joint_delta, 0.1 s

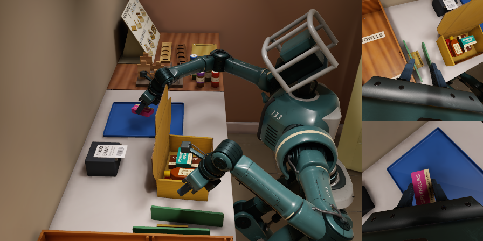R joints 94 41 -90 87 -118 82 72, 622 -262 94, 50 -22 -84, -42 -91 -1, 44. L joints 4 92 27 114 -69 82 -7, 407 360 223, 47 -34 -82, -58 -81 1, 41. Torso joints 275. Base. Camera 380 1213 1005, 4 -84 -55, -100 -5 -1

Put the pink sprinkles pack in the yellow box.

R507584512640511532525497 L500500500500499500500500 B500500500
